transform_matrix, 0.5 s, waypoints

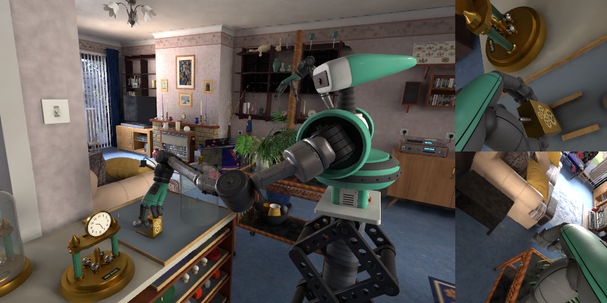R 380 -426 1322, -1 -1 -100, 100 -1 -1, 96, tips 15 -12 123, 21 106 124, 4 106 125, -13 107 122, -28 104 102. L 573 373 885, 3 -20 -98, 14 -97 21, 46, tips 15 -16 124, 24 -77 125, 7 -77 125, -10 -40 61, -21 -40 56. Base. Camera -65 957 1332, 49 -84 -22, -86 -51 4
right matrix: 0.012 1.000 -0.006 0.380 1.000 -0.012 -0.011 -0.426 -0.011 -0.006 -1.000 1.322; gripper: 0.096; thumb: 0.015 -0.012 0.123; index: 0.021 0.106 0.124; middle: 0.004 0.106 0.125; ring: -0.013 0.107 0.122; little: -0.028 0.104 0.102
left matrix: 0.990 0.139 0.030 0.573 0.143 -0.968 -0.204 0.373 0.001 0.206 -0.978 0.885; gripper: 0.046; thumb: 0.015 -0.016 0.124; index: 0.024 -0.077 0.125; middle: 0.007 -0.077 0.125; ring: -0.010 -0.040 0.061; little: -0.021 -0.040 0.056
base: 0.000 0.000 0.000

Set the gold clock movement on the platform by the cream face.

left matrix: 0.990 0.139 0.031 0.573 0.142 -0.968 -0.205 0.373 0.002 0.207 -0.978 0.910; gripper: 0.032; thumb: 0.016 -0.036 0.121; index: 0.023 -0.066 0.123; middle: 0.006 -0.068 0.122; ring: -0.010 -0.040 0.057; little: -0.021 -0.040 0.053
